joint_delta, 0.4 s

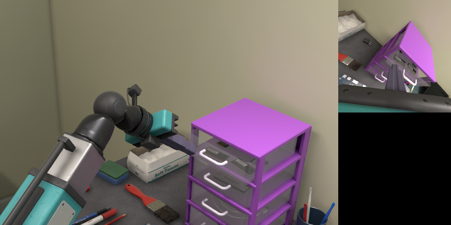R joints -18 121 75 -24 -74 161, 742 108 302, 77 -17 -61, 27 -78 56, 0. Torso joints 366. Camera 27 -585 926, 60 65 -47, 75 -66 4

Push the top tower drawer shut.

R503483512488538510500
